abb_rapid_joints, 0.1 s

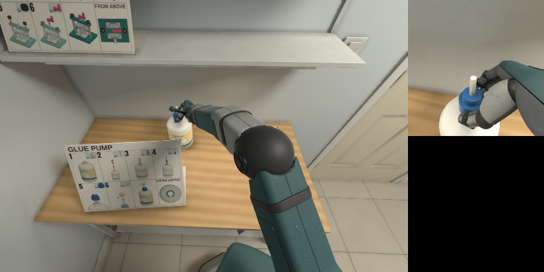R joints -57 47 79 1 48, 446 659 194, -16 58 -80, 93 35 7, 45, tips 16 15 125, 22 76 126, 4 75 125. Torso joints 581. Base. Head 34 50. Camera 4 216 779, 53 36 -77, 56 -83 0
MoveAbsJ [-57.0,46.7,79.1,0.7,47.8], vmax, fine, tool0;
g_MoveTo 45.4;
Set_thumb [15.5,15.1,124.6];
Set_index [21.6,75.7,125.8];
Set_middle [4.1,75.3,125.1];
Set_torso [581.4];
Set_base [0.0,0.0,0.0];
Set_head [34.0,50.1];

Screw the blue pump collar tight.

MoveAbsJ [-57.6,49.8,67.1,18.2,27.1], vmax, fine, tool0;
g_MoveTo 54.6;
Set_thumb [15.5,11.0,124.7];
Set_index [21.6,80.7,125.8];
Set_middle [4.1,81.1,125.2];
Set_base [0.1,0.0,0.0];
Set_head [33.8,50.0];
